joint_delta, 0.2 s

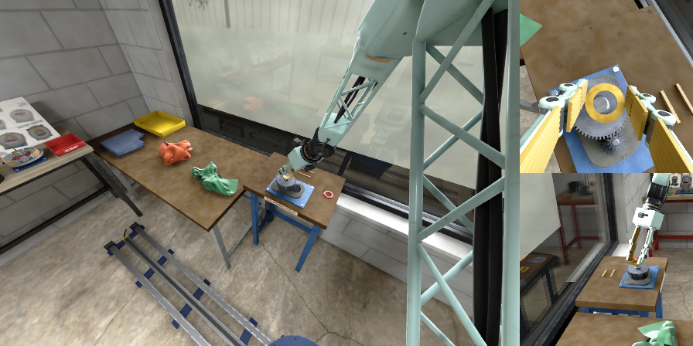R joints -31 38 119 112 15 43, 695 487 967, 28 44 -85, 86 -52 1, 60. Torso joints 161. Camera 49 254 1595, 61 39 -69, 54 -84 0

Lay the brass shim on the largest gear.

R498507504521508478494
